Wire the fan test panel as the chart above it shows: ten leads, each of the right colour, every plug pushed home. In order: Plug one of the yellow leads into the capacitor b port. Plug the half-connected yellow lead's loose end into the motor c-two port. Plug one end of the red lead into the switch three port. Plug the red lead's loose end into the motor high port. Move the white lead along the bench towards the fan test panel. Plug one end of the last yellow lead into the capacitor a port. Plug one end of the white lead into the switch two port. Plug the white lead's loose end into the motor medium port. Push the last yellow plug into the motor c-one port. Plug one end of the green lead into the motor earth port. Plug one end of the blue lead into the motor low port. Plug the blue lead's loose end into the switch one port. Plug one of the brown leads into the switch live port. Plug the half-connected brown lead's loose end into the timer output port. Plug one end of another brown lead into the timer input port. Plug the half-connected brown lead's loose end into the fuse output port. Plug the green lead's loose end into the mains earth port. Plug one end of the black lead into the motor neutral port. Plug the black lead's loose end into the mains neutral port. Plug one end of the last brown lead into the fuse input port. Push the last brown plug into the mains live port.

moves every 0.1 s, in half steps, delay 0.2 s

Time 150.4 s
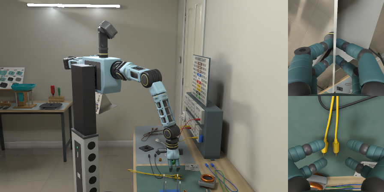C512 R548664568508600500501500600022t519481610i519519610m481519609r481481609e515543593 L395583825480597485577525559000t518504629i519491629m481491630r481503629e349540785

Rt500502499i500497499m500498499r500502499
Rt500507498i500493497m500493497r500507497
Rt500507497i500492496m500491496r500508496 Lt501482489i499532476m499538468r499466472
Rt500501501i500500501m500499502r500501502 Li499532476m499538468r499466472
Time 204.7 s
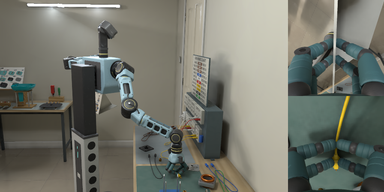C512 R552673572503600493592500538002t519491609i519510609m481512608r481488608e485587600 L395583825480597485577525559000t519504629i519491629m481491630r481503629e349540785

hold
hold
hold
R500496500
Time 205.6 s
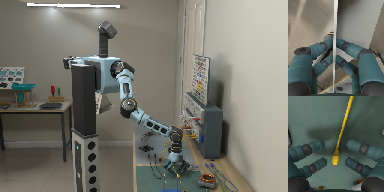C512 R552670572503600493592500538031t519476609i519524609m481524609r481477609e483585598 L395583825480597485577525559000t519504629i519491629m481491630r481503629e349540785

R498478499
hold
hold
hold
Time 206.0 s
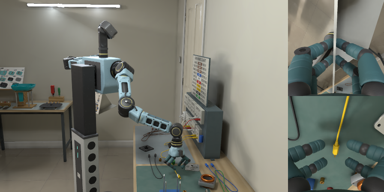C512 R552664572503600493592500538031t519476609i519524609m481524609r481477609e482584597 L395583825480597485577525559000t519504629i519491629m481491630r481503629e349540785

hold
hold
R501510498499506502500t500505500i500495500m500495500r500505500
R503520499499510502500
R504534500499516502500t500505500i500495500m500495500r500505500
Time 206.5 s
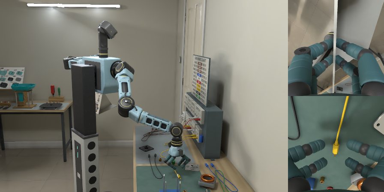C512 R552664572503600493593500538030t519477609i519523609m481523609r481477609e482584597 L395583825480597485577525559000t519504629i519491629m481491630r481503629e349540785

R506542500500518500500t500505500i500495500m500495500r500505500
R504544500500514500500t500501499i500498499m500498499r500502499
R503542499498510499500t500503498i500495497m500495497r500505497
R500534500t500501499i500498499m500498499r500502499
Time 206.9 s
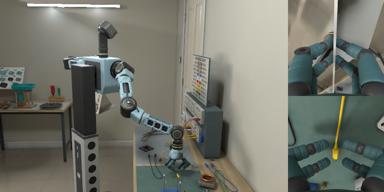C512 R553670572501600493595501530018t519483609i519517609m481517609r481483609e486586599 L395583825480597485577525559000t519504629i519491629m481491630r481503629e349540785

R500526500t500504499i500495498m500495498r500505498
Rt500505498i500493497m500493497r500507496
Rt500500501i500500501m500500501r500500501
Rt500501500i500498500m500498500r500502500
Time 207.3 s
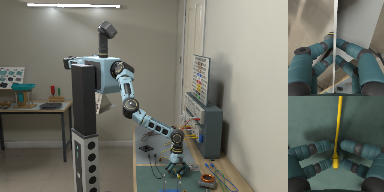C512 R553675572501600492596501528010t519487607i519512606m481512606r481488607e488587601 L395583825480597485577525559000t519504629i519491629m481491630r481503629e349540785

Rt500503502i500498503m500498503r500502503
hold
Rt500504501i500497502m500502502r500498502
Rt500504501i500496501
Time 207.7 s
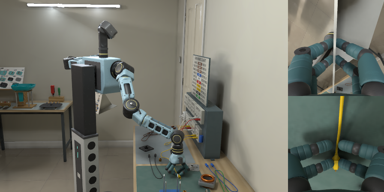C512 R553675572502600492596501528005t519489608i519510608m481511608r481490608e488587601 L395583826480597485577525559000t519504629i519491629m481491630r481503629e349540785

Rt500505500i500495500
Rt500505500i500495500
Rt500505500i500495500 Lt499482490i501532476m501538467r501466473
Rt500501499i500499499m500499499r500501499
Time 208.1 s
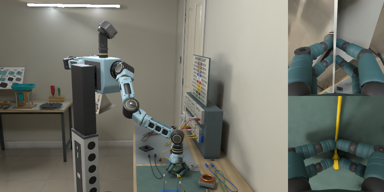C512 R553674572502600492596501528000t519493610i519507609m481513609r481487609e488587601 L395583826480597484577525559000t519504629i519491629m481491630r481503629e349540785

Rt500503497i500495496m500495497r500505497
Rt500506495i500491493m500491495r500509495
Rt500507494i500489492m500490494r500510494
Rt500505497i500492495m500494497r500506497
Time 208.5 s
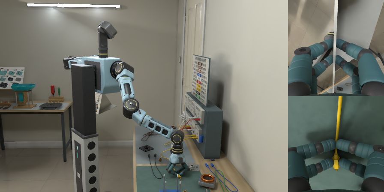C512 R553674572502600492596501528000t519494609i519507609m481510608r481490608e488587601 L395583826480597485577525559000t518504629i519492629m481491630r481503629e349540785

Rt500505496i500491494m500494496r500506496
Rt500506496m500493496r500507496
Ri500490493m500493495r500507495
Rt500506495m500492495r500508495
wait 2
R498492499
R498478499
R494448504500496500500e465492485
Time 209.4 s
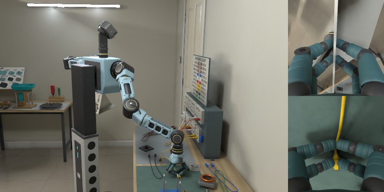C512 R553674572502600492596501528000t519494609i519507609m481510608r481490608e488587601 L395583826480597485577525559000t518504629i519492629m481491630r481503629e349540785

R486418510501490498500
R470388519500478500500
R458366527500468500500
R451352535502460501500e411462471
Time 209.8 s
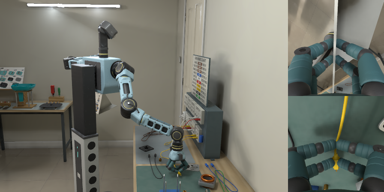C512 R552666573502600492595500530000t519494609i519507609m481510608r481490608e480585597 L395583825480597485577525559000t518504629i519492629m481491630r481503629e349541785

R451342539502458501500e421478490
R459338540503458503500e439494503
R465336542501460503500e460490500
R472340552500460504500e478482492
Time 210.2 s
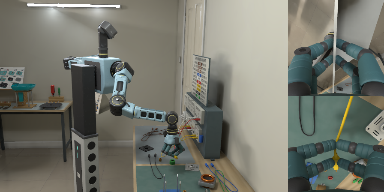C512 R545643578505600493587499549000t519494609i519507609m481509608r481490608e466581594 L395583825480597485577525559000t518504629i519492629m481491630r481503629e349541785

R478346564501460503500
R488358585501460503500e511466476
R495374605503460503500e529468474
R502398627502460505500e547474477
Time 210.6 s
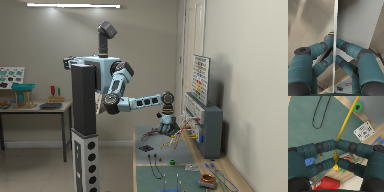C512 R541617587506600494574500567000t519494609i519507609m481509608r481490608e463578593 L395583825480597485577525559000t518504629i519492629m481491630r481503629e349540785

R507420641502460505500e565484481
R509446653501460503500e575488487
R508470661501460503500e586488492
R507492665503460503500e594486494
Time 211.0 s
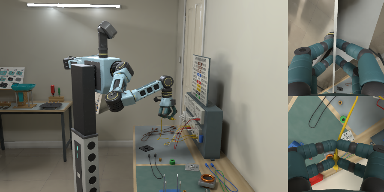C512 R541601607506600495558501581000t519494609i519507609m481509608r481490608e471574590 L395583825480597485577525559000t518504629i519492629m481491630r481503629e349540785

R507506665503462503500e606478497
R507518665504462501500
R507524665504462501500
R504528649504466501500
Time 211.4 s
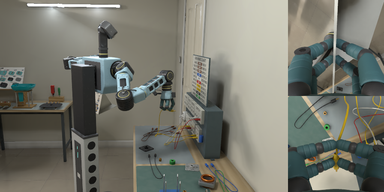C512 R542599633506600495540502592000t519494609i519507609m481509608r481490608e488571589 L395583826480597485577525559000t518504629i519492629m481491630r481503629e349540785

R502526627504470501500
R501524607504476501500e598452530
R500524596504478501500e581494545
R502528597504478500500e570536564
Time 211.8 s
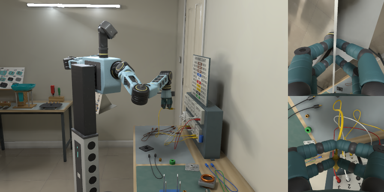C512 R543604656506600496523502597000t519494609i519507609m481509608r481490608e507561592 L395583826480597485577525559000t518504629i519492629m481491630r481503629e349540785

R503530601504476500500e564560579
R505538613504476500500e558578596
R508550629504474500500e550590617
R510568640504474500500
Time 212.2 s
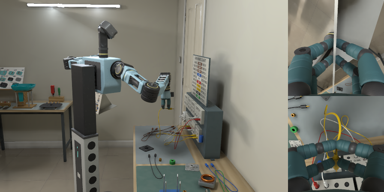C512 R543608672505600498511502599000t519494609i519507609m481509608r481490608e518568603 L395583826480597485577525559000t518504629i519492629m481491630r481503629e349541785

R511588643503476499500
R515606638503482499500
R520622625
R532630610
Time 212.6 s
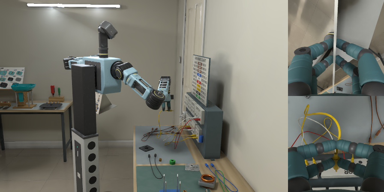C512 R545620693504600499498501600000t519495609i519507609m481509608r481490608e524582624 L395583826480597485577525559000t518504629i519492629m481491630r481503629e349541784

R556630591
R584618572
R611594546
R621566524 Lt501482489
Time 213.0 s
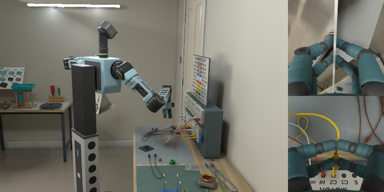C512 R551640711504600499495501600000t519495608i519507609m481509608r481490608e523589641 L395583826480597485577525559000t518504629i519492629m481491630r481503629e349541784

R610536509
R583516501
R550504497
hold
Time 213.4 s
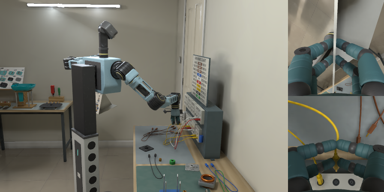C512 R569651716504600499495501600000t519495608i519507609m481510608r481490608e526586652 L395583826480597485577525559000t519504629i519491629m481491630r481503629e349541784

R510498497
hold
hold
hold
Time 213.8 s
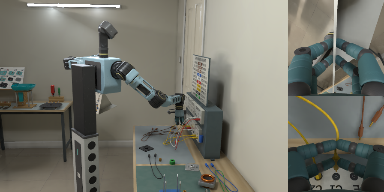C512 R573651716505600500495500600000t519495608i519507609m481510608r481490608e527586654 L395583826480597484577525559000t519504629i519491629m481491630r481503629e349541784

hold
hold
R500498494
hold
hold
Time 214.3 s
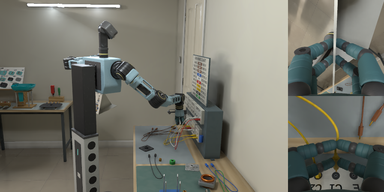C512 R574651716505600500495500600000t519495608i519507609m481510608r481490608e527586654 L395583826480597484577525559000t519504629i519491629m481491630r481503629e349541784

hold
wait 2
R503500499
R506500500500502500500
R511500500
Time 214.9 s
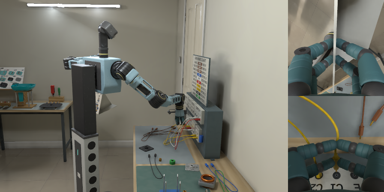C512 R574651716505600500495500600000t519495608i519507609m481510608r481490608e527586653 L395583826480597484577525559000t519504629i519491629m481491630r481503629e349541784

R513500499
R514500497
R514498497
R514498497
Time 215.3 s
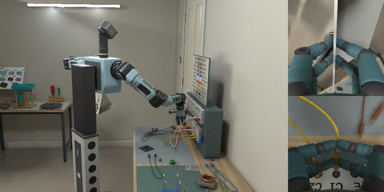C512 R576651716505600500496500600000t519495608i519507609m481510608r481490608e527585655 L395583826480597484577525559000t519504629i519491629m481491630r481503629e349541784

R515498499
R515500499
R515500499
R516498497501500498500
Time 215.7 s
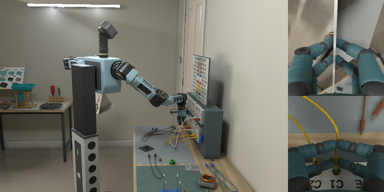C512 R578651716505600500496500600000t519495608i519507610m481509608r481490608e528584657 L395583826480597484577525559000t519504629i519491629m481491630r481503629e349541784

R518498498
R518498496r500508494
R518500498
R520500497
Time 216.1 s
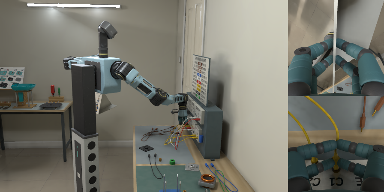C512 R580651716505600500496500600000t519495608i519507610m481509608r481490608e529583658 L395583826480597484577525559000t519504629i519491629m481491630r481503629e349541784

R520500497
hold
hold
hold
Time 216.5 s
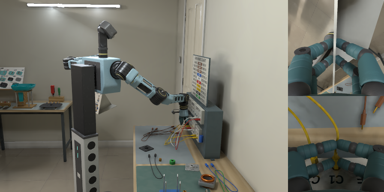C512 R581651716506600500496500600000t519495608i519507610m481509608r481490608e529582660 L394583826480597484577525559000t519504629i519491629m481491630r481503629e349541785

hold
R503500497t500505497m500493495r500507495
R494498498t500500498i500496495m500498497r500503497
R493498497t500493501i500505499m500504500r500497500
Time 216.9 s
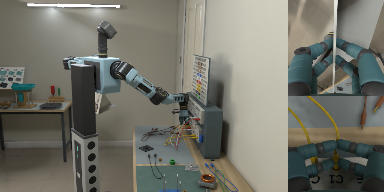C512 R581651716506600500496500600000t519495608i519507610m481509608r481490608e529582660 L395583826480597484577525559000t519504629i519491629m481491630r481503629e349541785

R493496497t500489501i500509500m500506501r500494501
R493484497t500490501i500509500m500507501r500493501
R487468495t500495500
R457456495i500503500m500502501r500498501
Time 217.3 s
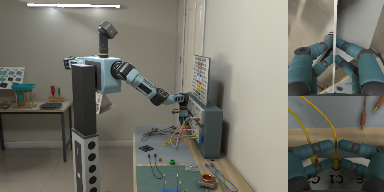C512 R581650716506600500496500600012t519485609i519514609m481514609r481486609e529583658 L396583826480597484577525559000t519504629i519491629m481491630r481503629e349541784

R424454491500498500500t500495500i500506500m500506500r500494500
R385462487500496500500t500493500i500507500m500507500r500493500
R360472480500486500500
R363478460499462502500i500504500
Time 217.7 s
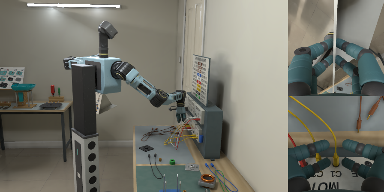C512 R571644716507600500495500600024t519480609i519520609m481520609r481480609e528585650 L395583826480597484577525559000t519504629i519491629m481491630r481503629e349541784

R384482440499432502500
R416484422499406504500
R440484414499390504500
R463484410499382504500
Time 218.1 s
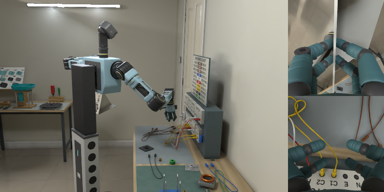C512 R552640709507600502467500594031t519477609i519524609m481523609r481477609e525586634 L395583826480597484577525559000t519504629i519491629m481491630r481503629e349541784

R478484411499378502500
R488484412499376502500
R495484415499374502500
R501484417499374502500
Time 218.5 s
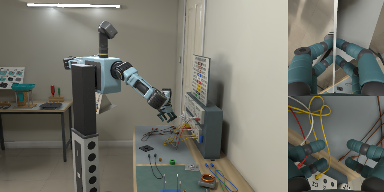C512 R548638695505600505416501555031t519477609i519524609m481524609r481476609e525576618 L395583826480597484577525559000t519504629i519491629m481491630r481503629e349541784

R506484421499376502500
R508484426499376502500
R511484430502376501500
R510484433502376501500
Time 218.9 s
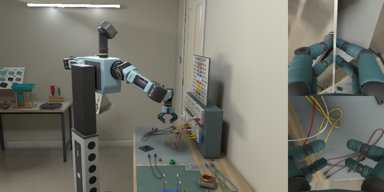C512 R548635683500600506401501489031t519477609i519524609m481524609r481476609e525564608 L395583826480597484577525559000t519504629i519491629m481491630r481503629e349541784

R509484435502374501500
R508484439500374500500
R507484441500374500500
R505484442499376502500
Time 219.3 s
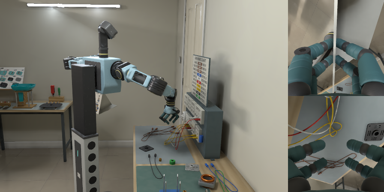C512 R550633673495600505431501428031t519477609i519524609m481524609r481476609e524553603 L395583826480597484577525559000t519504629i519491629m481491630r481503629e349541785

R502486443499376502500
R499486444499374502500
R495486445500374500500
R492484446500374500500
